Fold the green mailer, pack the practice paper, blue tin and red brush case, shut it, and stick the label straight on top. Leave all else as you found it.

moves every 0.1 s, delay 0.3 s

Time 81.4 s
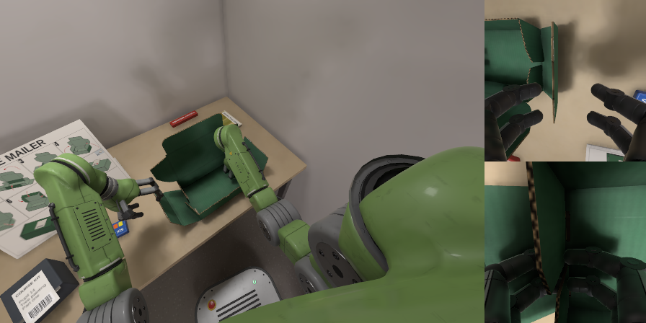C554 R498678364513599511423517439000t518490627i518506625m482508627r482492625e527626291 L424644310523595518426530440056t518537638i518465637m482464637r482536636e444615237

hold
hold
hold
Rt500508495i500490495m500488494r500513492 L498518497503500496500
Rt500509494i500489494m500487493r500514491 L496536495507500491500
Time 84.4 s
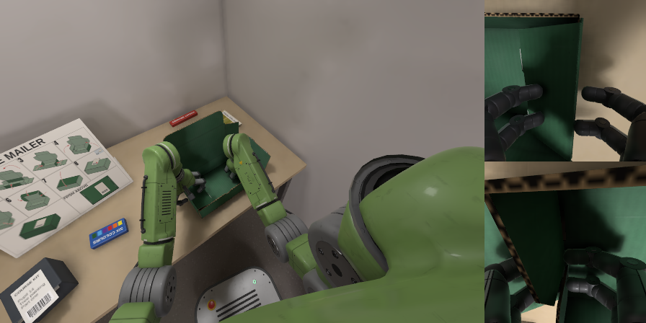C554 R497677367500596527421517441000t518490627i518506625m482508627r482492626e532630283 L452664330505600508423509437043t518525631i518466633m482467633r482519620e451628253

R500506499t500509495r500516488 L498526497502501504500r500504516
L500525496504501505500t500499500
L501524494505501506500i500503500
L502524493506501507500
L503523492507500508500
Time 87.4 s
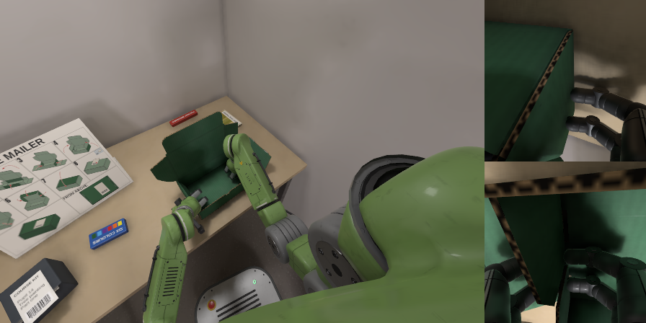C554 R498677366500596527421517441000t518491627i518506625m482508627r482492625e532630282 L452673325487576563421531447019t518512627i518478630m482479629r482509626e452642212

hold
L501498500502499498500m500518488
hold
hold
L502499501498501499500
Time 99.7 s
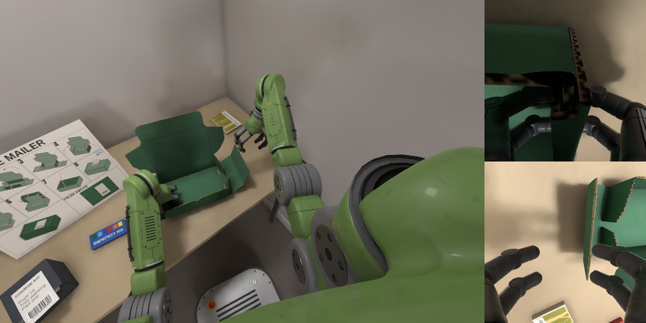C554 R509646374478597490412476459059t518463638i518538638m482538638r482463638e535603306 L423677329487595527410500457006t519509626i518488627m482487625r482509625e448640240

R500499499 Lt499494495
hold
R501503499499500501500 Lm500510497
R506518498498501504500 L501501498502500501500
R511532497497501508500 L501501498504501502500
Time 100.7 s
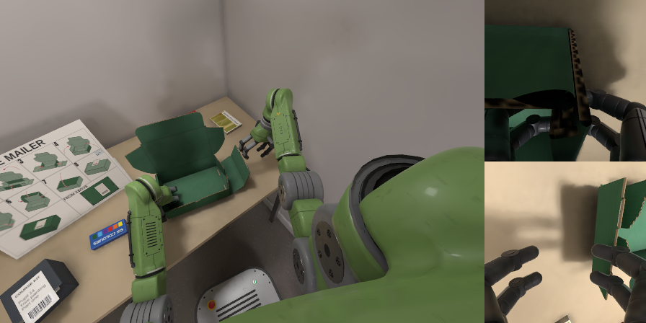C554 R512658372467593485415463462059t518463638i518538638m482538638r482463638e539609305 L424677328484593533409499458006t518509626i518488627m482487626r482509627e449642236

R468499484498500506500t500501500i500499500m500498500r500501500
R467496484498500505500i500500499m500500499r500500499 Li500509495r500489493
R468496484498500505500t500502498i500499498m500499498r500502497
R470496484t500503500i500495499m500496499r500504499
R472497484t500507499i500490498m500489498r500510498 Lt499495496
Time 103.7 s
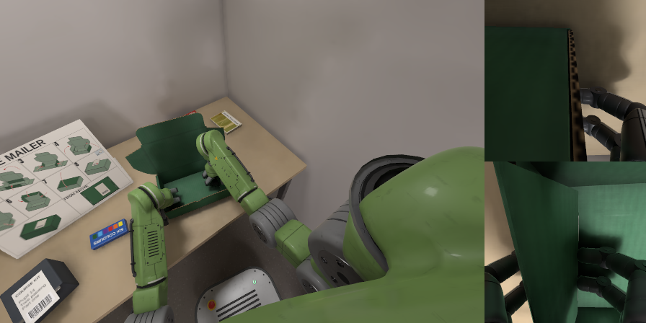C554 R478679354503600505409505460025t518478629i518520628m482520628r482480628e522623289 L424678329482590540409500459006t519509625i518488626m482488626r482509627e451643231

R503503500499500502500t500502499i500494499m500494498r500507499 Li500507498
R503503500498499504500t500502499i500494498
R504502500497499506500t500502499m500493497r500507498 Lr500487491
R503502500496499508500t500502500i500493497m500493497r500507498
R503501500496500508500t500502500m500492497r500507498
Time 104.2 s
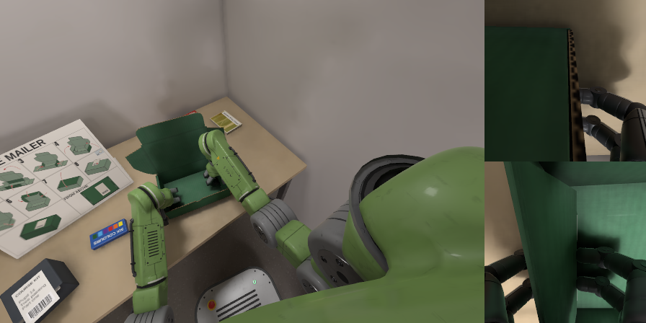C554 R479679354501600505408503460021t518481627i518518627m482518628r482483627e523623289 L424677329482590540409500459006t519509625i518488626m482488626r482509627e451643231

R503500499497500508500t500502500i500492496m500492496r500508497
R502500500497499507500t500502499i500492496m500492496r500509496
R501499500497499507500t500502499i500491495m500491495r500510496
R501498500499500507500t500502499i500490495m500490494
R501498498506500505500t500502499r500511496
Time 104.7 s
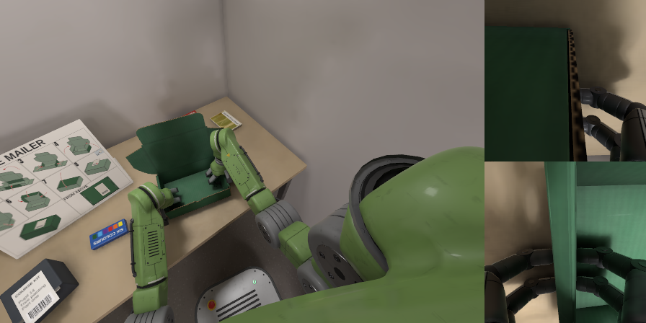C554 R479680354488599499409489460017t518484627i518516627m482517628r482484627e526624289 L425677328482590540409500459006t519509625i518488626m482488626r482509627e451643231

R502497497513501503500t500503499i500489494m500489493
R501495497516501503500m500489493r500512495
R501495497517501502500i500490494r500512493 Lr500487490
R501496497517501502500t500503499m500490494r500513492
R501497497518501502500i500492497r500514491
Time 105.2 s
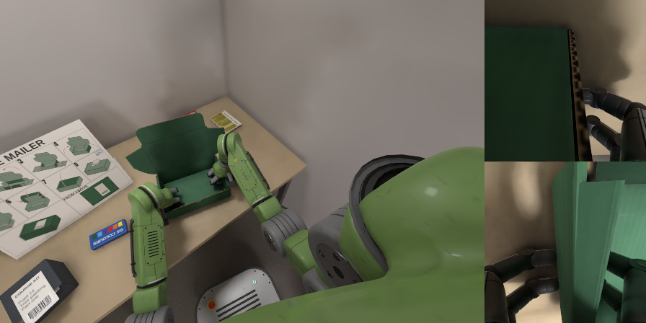C554 R479679354480598508410485459013t518485626i518514626m482514627r482485627e530627284 L425677328482590540409500459006t519509625i518488626m482488626r482509627e451643231

R501497497518501503500 L499501499500500500500
R501497497518501503500t500504498i500493499
R501497497518501502500m500493495 Lr500488491
R500497497517501502500t500502499
R499499498512501501500i500493497
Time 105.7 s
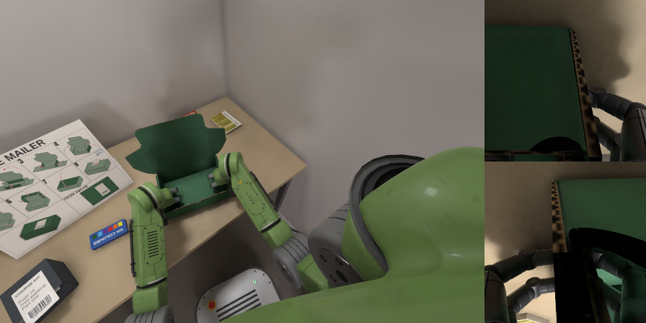C554 R480677354477590537409494459009t518486626i518511624m482511626r482487627e537633270 L424677328482590540409500459006t519509625i518488626m482487625r482509627e451643231

Rr500513491 Lr500488494
Lm500511496
hold
Rr500513490 L499506500
L500503500
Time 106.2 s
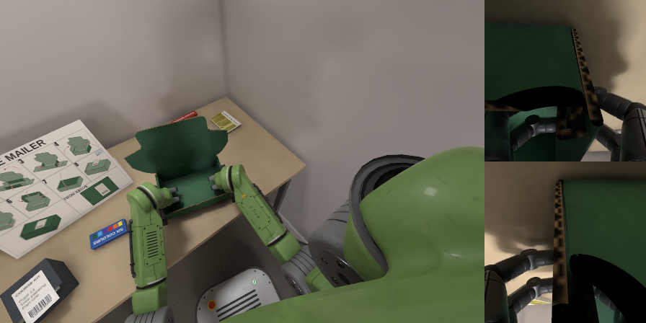C554 R480676354475583549409497458008t518487626i518512626m482511626r482487627e542635263 L424676329481589541409499460006t519510625i518488626m482487624r482509625e450643232

L501500500t500496498i500505499m500508498r500492496
L501500500t500499499i500501499m500503499r500497499
Rm500494496 Lt500501500i500499500m500499500r500500499
Li500498500r500501500
Lt500501499i500498500m500498500
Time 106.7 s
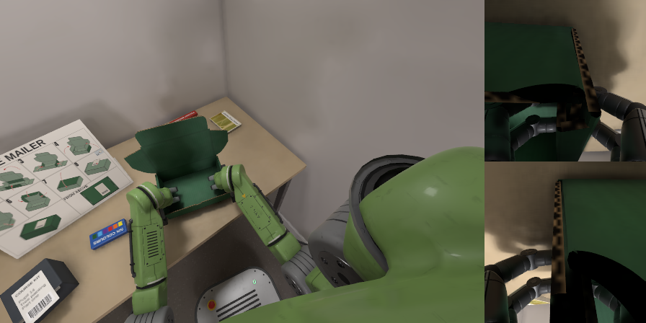C554 R480675354475583549409497458008t518487626i518512626m482511626r482487627e542635263 L424675328481589541409499459006t519510626i518488627m482487625r482509626e450643231

L500501500500500499500
L500496499499500499500t500502500i500497500m500497500r500502500
R499504499503501501500 L501477497493501497500t500509502i500493501m500493502r500509502
R501505498502500503500r500513490 L503459496487502495500t500508504i500496502m500495503r500508503
R502505498501499503500 L508450499486503493500t500512505i500492503m500490505r500513504
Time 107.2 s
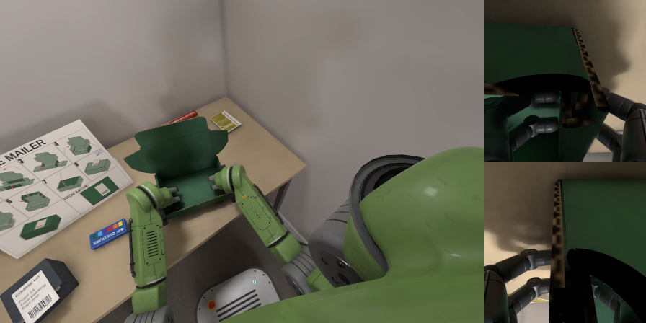C554 R480675354474582550409497458008t518487626i518512626m482511626r482487627e542635262 L424675328482590540409500459010t519512625i518486627m482486624r482511625e450643232

R502506497501499503500 L516454505487503492500t500500503i500500503m500500504r500502503
R503505496500499504500 L529467517492503490500m500502503
R504505496500498505500 L540479528496502490500t500492500i500502501m500502501r500498501
Rt500501500i500494498 L545486532498502490500t500493500i500505500m500504501r500496501
L546488533499502489500t500496500i500505500m500505500r500496500
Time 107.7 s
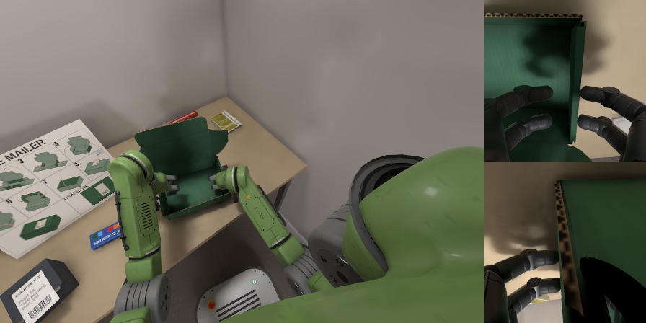C554 R480675353469581549410492457008t518487625i518511626m482511626r482488626e544635260 L430656328494597523407503463027t519522631i518479630m482478630r482522630e448634246

L545492532501502489500r500495500
L545496531502502489500t500498500i500505500m500505500r500495500
L547501529503502489500i500505500m500505500r500495500
L548505529504501489500t500497500i500505500m500505500r500495500
L548508528505501488500t500497500i500505500m500505500r500495500
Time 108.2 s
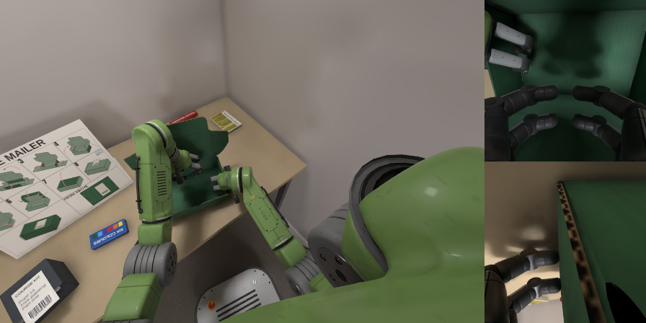C554 R481675352466580548411488456008t518487625i518512625m482512626r482488626e545635259 L453650346512597520408519466013t519514631i518485630m482484630r482516630e450626264

L543508525505501489500t500496500i500505500m500505500r500495500
L526504515504501493500t500496500i500505500m500505500r500495500
Lt500496500i500504500m500505500r500495500
L501499500t500496500m500504500r500496500
Lt500500499m500501499r500499499
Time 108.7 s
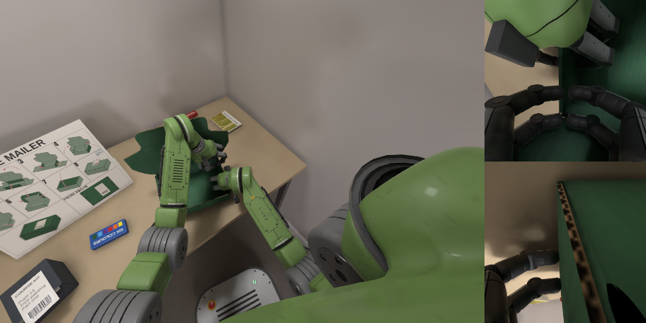C554 R480675352466580548411488456008t518487625i518512625m482512626r482488626e545635258 L477654360530592525412537470002t519510631i518492631m482491631r482509631e455625273

L500501499t500498498i500505497m500504497r500496497
Ri500495499m500494497r500512491 L503506500i500505497
Rt500500501i500496499m500495497 L506511501501499500500m500504498r500496498
Ri500496500 L505512500
Rr500511492 L502511499
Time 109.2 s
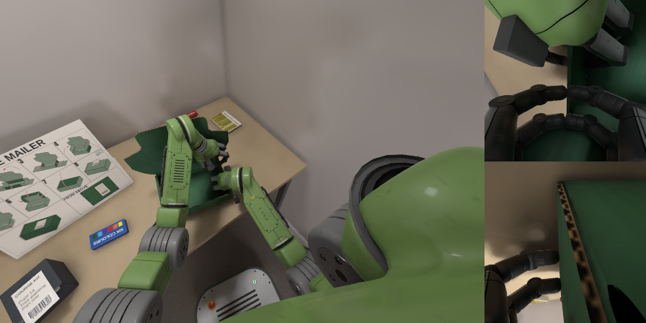C554 R481675352466580548411488456008t518487625i518512625m482512626r482488626e545635259 L478654361531591526413539471000t519508631i518495631m482494630r482506630e455625273

L501512498t500493497i500511494m500511494r500489494
R499501498t500500499i500494496m500494495r500508496 L501513498t500498500i500504498m500505498r500495498
L501515497t500494497i500511493m500511493r500489493
Rm500495496 L501517497t500490494i500517487m500517487r500483487
L501522497t500490494i500519487m500518486r500482486
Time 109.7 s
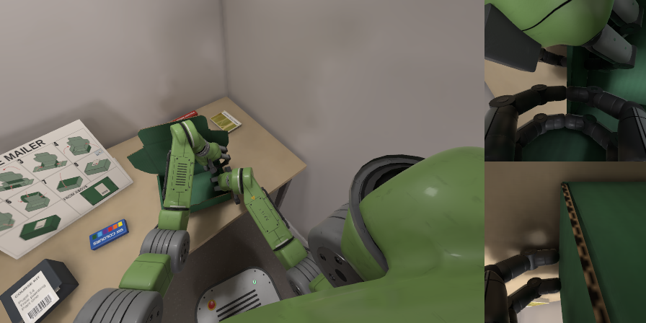C554 R481677352466581548411488456009t518487626i518512626m482511626r482488626e545635258 L479659362531591527413539470000t519506629i518495630m482494630r482506630e456627272

L502525497t500491496i500519489
R498500501t500509498i500487495m500487495r500518492 L502524497t500492497i500519490
Lt500492498i500520491
Lt500492499i500519492m500517488r500483488
Rt500508497i500486493 Li500520492
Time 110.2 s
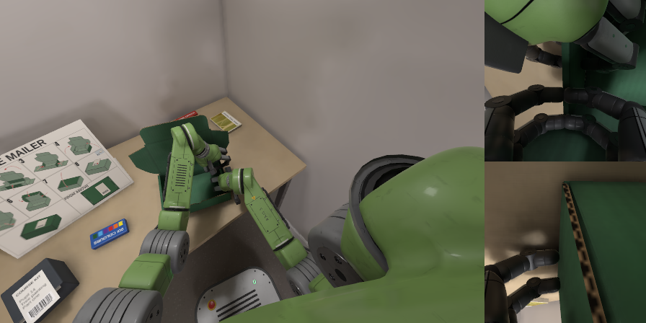C554 R481677353465580548411488456007t518487625i518510625m482510625r482487627e545636259 L478662363532591527413539471000t519505624i518493626m482495629r482505629e455627273

Ri500486492m500487492r500518490 Lt500491499i500521492m500518488r500482488
Rt500508496i500486491
hold
Rt500507497i500488493m500489493r500516491 L502515496t500492499i500520493m500517489r500483489
Rt500506498i500490494m500491494r500515492 L504502495500501501500t500493500i500519494m500516490r500485491
Rt500505498i500491494m500492495r500514493 L503490492499503502500i500517494m500515491r500486491
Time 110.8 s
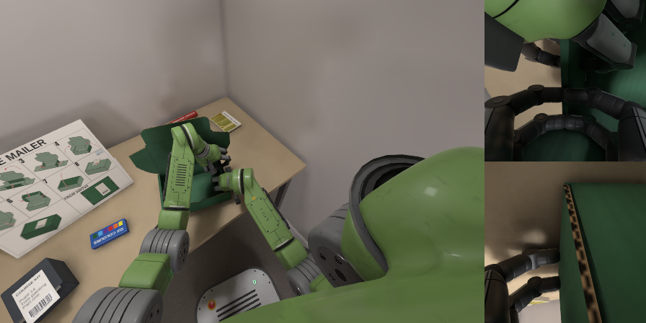C554 R481677353465580549411488456005t518489627i518510628m482509627r482487629e545636259 L478662364532591527413539471000t519504624i518492626m482495629r482505629e455627274

Ri500491495r500513494 L496479488498504505500t500497500i500509497m500508495r500492495
Rt500503499i500494497m500494497r500507496 L483473482497505509500t500503500i500497499m500498499r500502499
Rt500500499i500498500m500498500r500501500 L471477473495506514500t500509502i500490500m500491501r500510501
R502494495499501499500t500499500i500500501m500499500r500499500 L464482468493506517500t500504501i500494500m500495500r500505501
R506477489495503495500t500498500i500501500m500500499r500498500 L461484467492506518500t500508501i500491501m500491501r500509501
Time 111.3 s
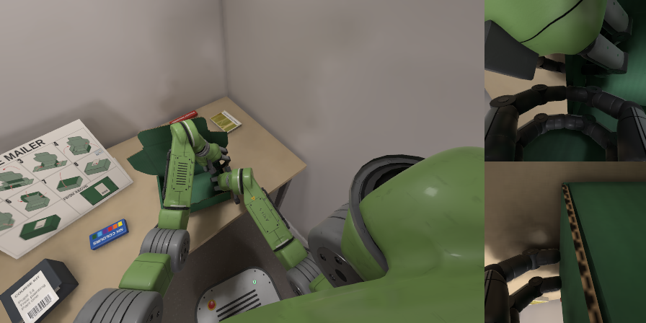C554 R481676352465580549411488456005t518489627i518510628m482510628r482489629e545635258 L478657360530593523411536473000t519506629i518495630m482495630r482505629e456626273

R511461485492504492500t500500499i500500499m500499499r500500499 L460486467492508517500t500502500i500496501m500496501r500504501
R517455485490503490500t500500499i500501499m500500499r500499499 L457490468493512514500t500508500i500492500m500492500r500508500
R524458488488500488500t500497500i500503499m500503499r500496500 L454494469494517509500t500502500i500497500m500497500r500503500
R531462492486497487500t500489502i500512501m500512501r500489501 L452498471495521505500t500507500i500493500m500493500r500507500
R535467500485493487500t500494502i500508501m500507500r500495501 L451500472496523502500t500502500i500498500m500498500r500502500
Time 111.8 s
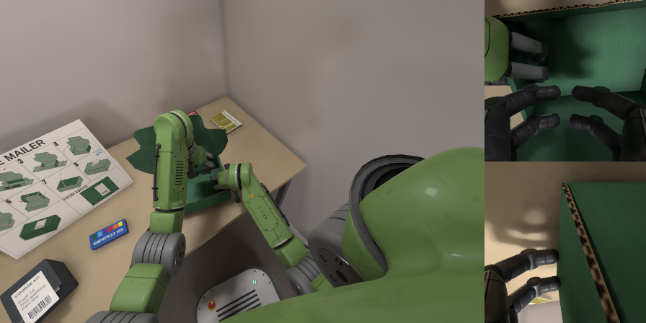C554 R483668349472585545409491459008t518487627i518511628m482511628r482487629e544633259 L460648344506599511402508481013t519515631i518486630m482486630r482514630e454621268

R537475511484490487500t500491503i500511502m500511502r500492501 L451501473497524501500t500507501i500493500m500493500r500507500
R535484523484487488500t500498501i500504501m500503501r500497501 L452501473497524501500t500502500i500498500m500498500r500502500
R530497535485485490500t500494501i500508502m500507502r500492501e486475552 L452501472497524501500t500507500i500493500m500493500r500507500
R522506543487485492500t500499500i500502501m500502501r500497501 L453502471497524501500t500501499i500498500m500498500r500502500
R512509548490488494500t500493502i500507501m500507501r500492501 L455504469498522501500t500507501i500493500m500493500r500507500
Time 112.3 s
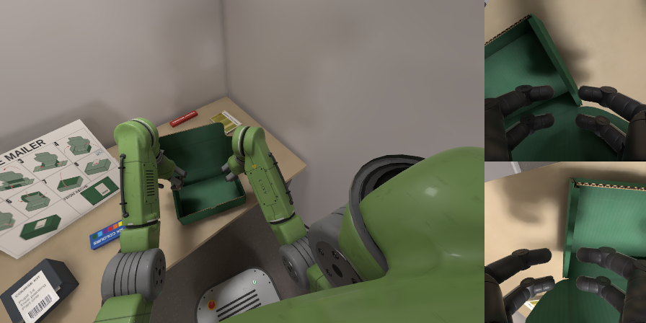C554 R500650347489597522412501452027t518478630i518521629m482521629r482479629e539620270 L436647329500600504402500518026t519521631i518480630m482480631r482521631e447614257

R502509549494492496500t500498500i500502500m500503500r500497500 L457507466499520501500t500501500i500498500m500498500r500502500
R494507549498496498500t500493502i500507502m500508502r500493503 L459507463499519501500t500506501i500493501m500493501r500507501
R488506548501498500500t500499499i500502500m500502500r500498500 L461508461499519501500t500501499i500498500m500498500r500502500
R486506547t500495503i500507504m500507504r500493505 L461508461499518500500t500506503i500493504m500493504r500507504
R485506547t500496504i500505505m500505505r500495505e493495523 L461509462499518500500t500501499i500498499m500498499r500501499e494505486
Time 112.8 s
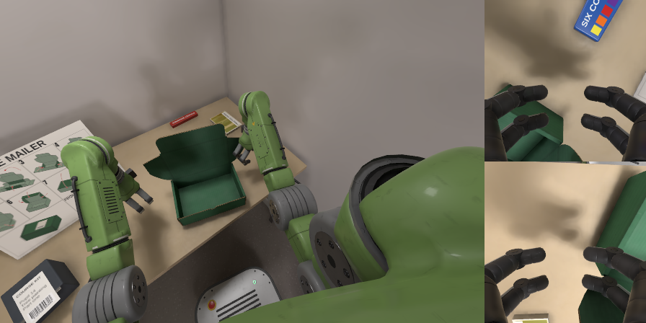C554 R509653369500600499425499433041t518471631i518528631m482528631r482471631e532610297 L412650313501600501417500556040t519528631i518472631m482472631r482528631e441612245

R484507548t500492510i500509511m500509511r500492511 L461509462499518501500t500505504i500493506m500493506r500506506
R486506542t500487513i500512512m500512512r500492510 L468507468500515501500t500507509i500490512m500490512r500510512
R492500524t500484510i500516510m500516510r500487508 L482503482500508501500t500512515i500488514m500488514r500513514
Rt500483505i500518505m500516505r500481505 Li500492509
R501499499t500483501i500518501m500518501r500479502
